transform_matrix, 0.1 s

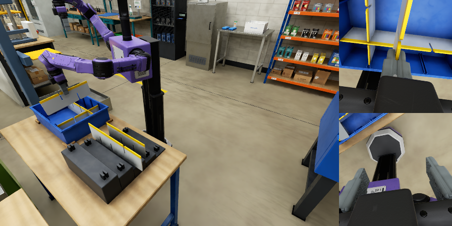R 379 -194 545, 0 0 -100, 0 -100 0, 94. L 524 77 240, -8 -2 -100, 26 -96 0, 3. Base. Camera 547 1238 763, -46 -68 -57, -83 56 -1
right matrix: 1.000 0.001 0.001 0.379 0.001 -1.000 0.002 -0.194 0.001 -0.002 -1.000 0.545; gripper: 0.094
left matrix: 0.961 0.264 -0.084 0.524 0.263 -0.965 -0.025 0.077 -0.088 0.001 -0.996 0.240; gripper: 0.003
base: 0.000 0.000 0.000

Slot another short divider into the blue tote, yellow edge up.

right matrix: 1.000 0.001 0.001 0.379 0.001 -1.000 0.001 -0.193 0.001 -0.001 -1.000 0.545
left matrix: 0.944 0.322 -0.075 0.531 0.321 -0.947 -0.025 0.062 -0.079 0.000 -0.997 0.231; gripper: 0.000
